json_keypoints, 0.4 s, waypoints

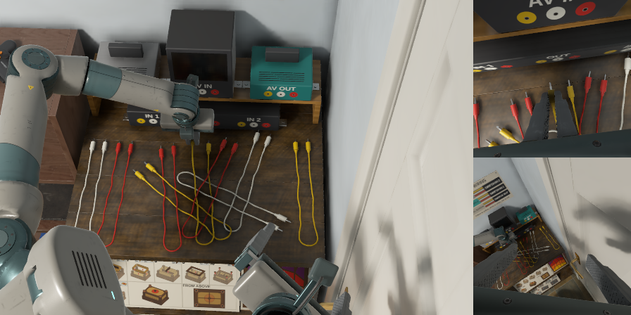R 304 -222 677, 66 30 -69, 5 -93 -36, 128. L 654 378 54, 21 17 -96, 63 -78 0, 11. Base. Camera -41 -419 1527, 41 38 -83, 66 -75 -1
{"right": {"points": [224.6, -257.5, 759.2, 300.7, -152.9, 703.1, 307.6, -291.0, 650.3]}, "left": {"points": [629.0, 357.8, 169.5, 663.9, 365.5, 53.9, 644.3, 389.7, 53.8]}, "base": [0.0, 0.0, 0.000]}

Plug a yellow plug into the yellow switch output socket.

{"right": {"points": [225.3, -257.6, 759.6, 301.1, -153.0, 703.1, 307.8, -291.1, 650.3]}, "left": {"points": [651.6, 390.8, 153.2, 683.7, 403.6, 37.8, 671.1, 419.5, 37.9]}, "base": [-0.2, 0.4, 0.000]}
